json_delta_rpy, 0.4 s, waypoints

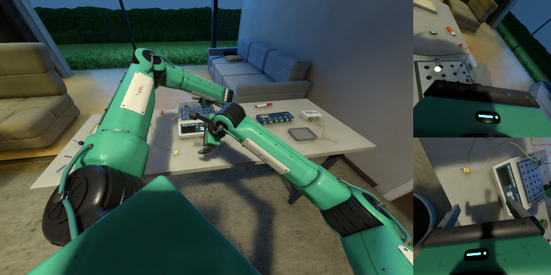R 417 361 123, 6 61 -79, 71 53 47, 110. L 624 624 146, -14 95 -26, 87 25 43, 0. Camera 117 60 513, 54 50 -67, 68 -74 0

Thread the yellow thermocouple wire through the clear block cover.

{"right": {"position": {"x": 0.1, "y": 0.0, "z": -0.1}, "rotation": {"roll": 0.1, "pitch": 0.0, "yaw": 0.0}}, "left": {"position": {"x": -4.6, "y": 3.5, "z": -2.5}}}
